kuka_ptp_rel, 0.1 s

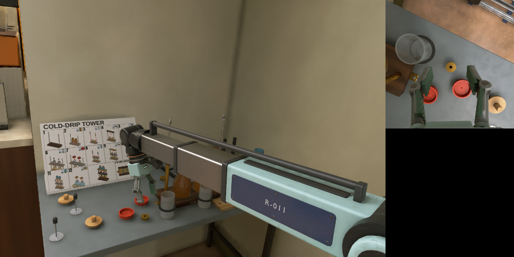R joints -12 84 162 162 -5 -103 -16, 747 122 866, -30 -16 -94, -46 89 0, 61. Torso joints 674. Camera -78 466 1433, 81 -50 -32, -50 -86 9

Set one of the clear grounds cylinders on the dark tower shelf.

PTP_REL {A1 1.27, A2 0.94, A3 -8.1, A4 -8.1, A5 0.47, A6 2.05, A7 0.39}
GRIP(70.4)
